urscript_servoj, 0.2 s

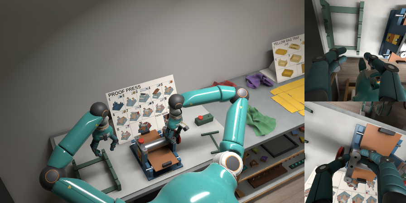R joints 151 80 -95 123 -57 88 149, 384 -174 164, 1 0 -100, -22 98 -1, 23, tips 0 -21 144, 12 19 146, -12 19 146. L joints 133 70 -67 102 -62 108 -28, 448 168 221, -1 1 -100, -12 -99 0, 42, tips 0 30 145, 12 -29 147, -12 -29 147. Torso joints 376. Base. Camera -372 443 1177, 65 -42 -63, -54 -84 0
servoj([2.6410, 1.3950, -1.6551, 2.1541, -0.9974, 1.5426, 2.5986]) # right
rq_move(209) # right
set_thumb([0.000, -0.021, 0.144]) # right
set_index([0.012, 0.019, 0.146]) # right
set_middle([-0.012, 0.019, 0.146]) # right
servoj([2.3230, 1.2204, -1.1745, 1.7878, -1.0899, 1.8924, -0.4916]) # left
rq_move(170) # left
set_thumb([0.000, 0.030, 0.145]) # left
set_index([0.012, -0.029, 0.147]) # left
set_middle([-0.012, -0.029, 0.147]) # left
set_torso([0.376])
set_base([0.000, 0.000, 0.0000])

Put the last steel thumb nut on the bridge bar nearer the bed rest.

servoj([2.5860, 1.3930, -1.5914, 2.1503, -1.0104, 1.5652, 2.1026]) # right
rq_move(187) # right
set_thumb([0.000, -0.026, 0.145]) # right
set_index([0.012, 0.024, 0.146]) # right
set_middle([-0.012, 0.025, 0.146]) # right
servoj([2.3200, 1.2212, -1.1753, 1.7898, -1.0907, 1.8901, -0.4920]) # left
set_torso([0.377])
set_base([0.000, 0.000, 0.0001])
